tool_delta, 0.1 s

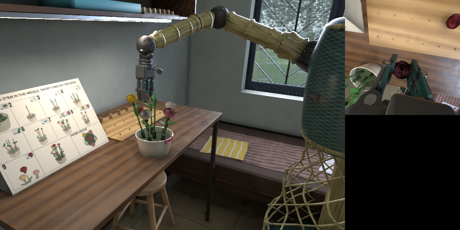R -122 327 1149, -3 100 -6, 60 7 80, 36. Camera 493, 1 34 94, 100 -2 0

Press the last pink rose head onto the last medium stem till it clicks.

R458481471503495506490
